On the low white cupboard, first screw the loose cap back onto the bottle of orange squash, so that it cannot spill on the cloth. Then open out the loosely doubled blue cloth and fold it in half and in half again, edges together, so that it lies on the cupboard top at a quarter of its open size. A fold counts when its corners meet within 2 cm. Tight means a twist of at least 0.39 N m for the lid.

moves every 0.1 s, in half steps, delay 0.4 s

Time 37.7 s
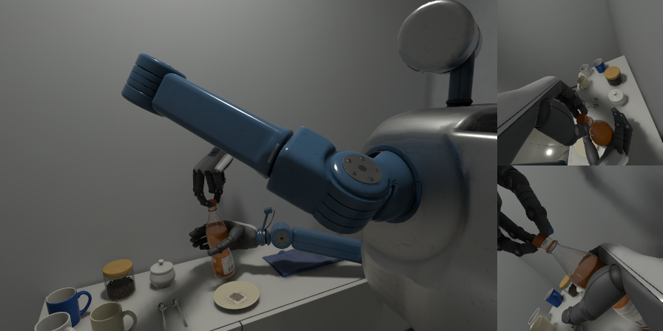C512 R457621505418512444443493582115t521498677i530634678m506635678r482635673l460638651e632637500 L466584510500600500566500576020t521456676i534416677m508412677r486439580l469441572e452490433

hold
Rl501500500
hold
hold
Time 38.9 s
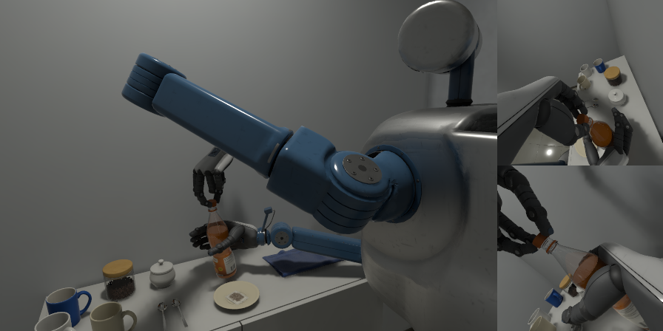C512 R457621505418512444443493582115t521498677i530634678m506635678r482635673l461637651e632637500 L466584510500600500565500576020t521456676i534416677m508413677r486439580l469441572e452490433

hold
hold
hold
hold
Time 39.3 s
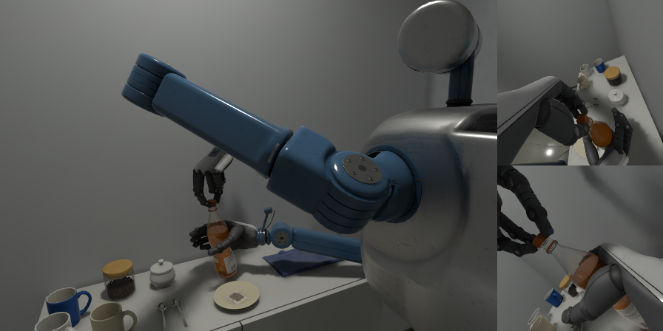C512 R457621505418512444443493582115t521498677i530634678m506635678r482635673l461635652e632637500 L466584510500600500565500576020t521456676i534416677m508413677r486439580l469441572e452490433

Rl500503499
hold
Rl500503499
hold
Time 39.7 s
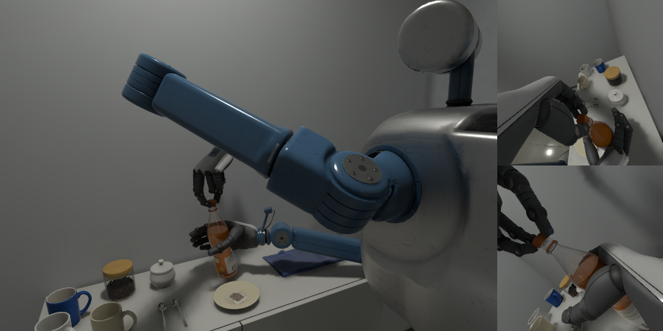C512 R457621505418512444443493582115t521498677i530634678m506635678r482635673l461635652e633637500 L466584510500600500565500576020t521456676i534416677m508413677r486439580l469441572e452490433

hold
hold
Rl500501500
hold
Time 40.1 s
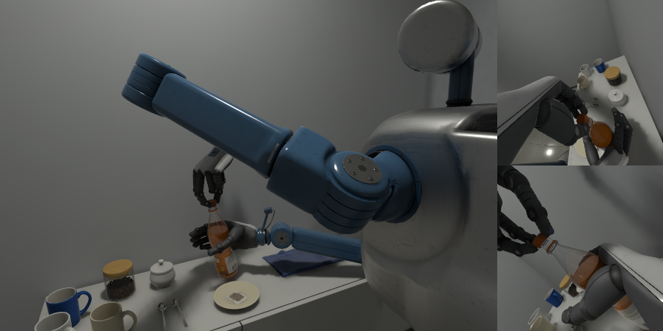C512 R457621505418512444443493582115t521498677i530634678m506635678r482635673l461637651e632637500 L466584510500600500565500576020t521456676i534416677m508413677r486439580l469441572e452490433

hold
hold
Rl500499500
hold
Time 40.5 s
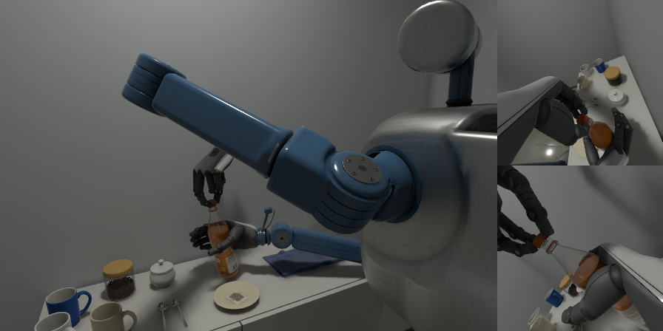C512 R457621505418512444443493582115t521498677i530634678m506635678r482635673l461637651e632637500 L466584510500600500565500576020t521456676i534416677m508413677r486439580l469441572e452490433

hold
Rl501498501
Rl501497502
Rl500498501
